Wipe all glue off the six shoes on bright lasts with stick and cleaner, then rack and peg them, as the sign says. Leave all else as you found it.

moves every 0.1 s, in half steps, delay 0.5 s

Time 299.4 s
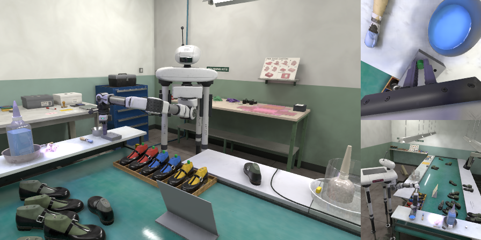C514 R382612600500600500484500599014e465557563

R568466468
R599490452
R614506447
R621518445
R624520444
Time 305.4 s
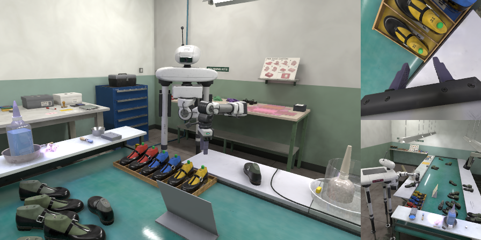C514 R533610527500600500484500599060e593566594

hold
hold
hold
hold
hold
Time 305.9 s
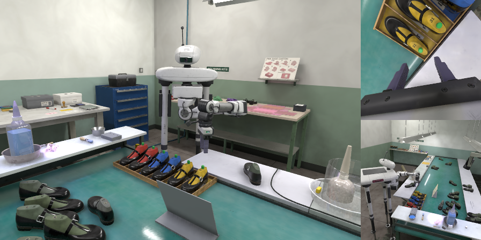C514 R533609527500600501484499599060e593564594

hold
hold
hold
hold
hold
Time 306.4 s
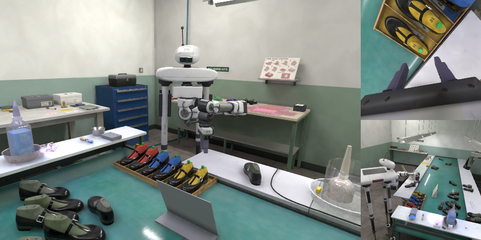C514 R533609527500600501484499599060e593564594

hold
hold
hold
hold
hold
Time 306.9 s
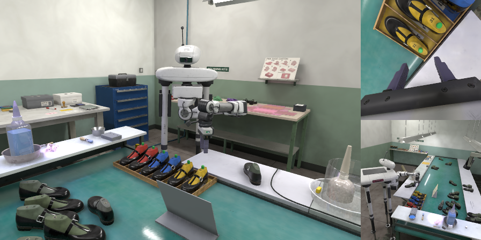C514 R533609527500600501484499599060e593564594

hold
hold
hold
hold
hold
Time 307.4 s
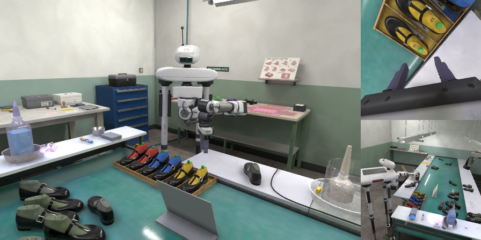C514 R533609527500600501484499599060e593564594

done
